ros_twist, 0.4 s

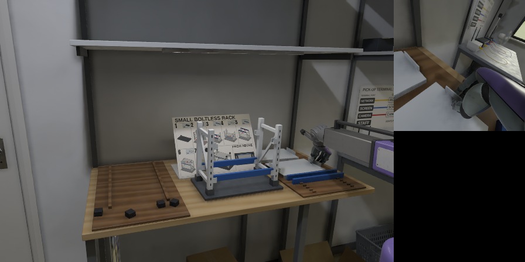R 928 -94 42, 30 16 -94, 46 -89 0, 7, tips 15 36 122, 21 59 122, 4 57 123, -12 61 119, -28 62 108. Base. Camera -348 678 544, 96 -12 -25, -12 -99 1

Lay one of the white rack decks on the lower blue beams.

twist: {linear: {x: 0.000, y: 0.000, z: 0.000}, angular: {x: 0.00, y: 0.00, z: 0.00}}
gripper: {position: 0.000}
thumb: {thumb_x: 0.000, thumb_y: 0.016, thumb_z: 0.000}
index: {index_x: 0.000, index_y: 0.004, index_z: 0.001}
middle: {middle_x: 0.000, middle_y: -0.002, middle_z: -0.002}
ring: {ring_x: 0.000, ring_y: -0.012, ring_z: 0.000}
little: {little_x: 0.000, little_y: -0.009, little_z: 0.000}
cmd_vel: {linear: {x: 0.000, y: 0.000}, angular: {z: 0.000}}
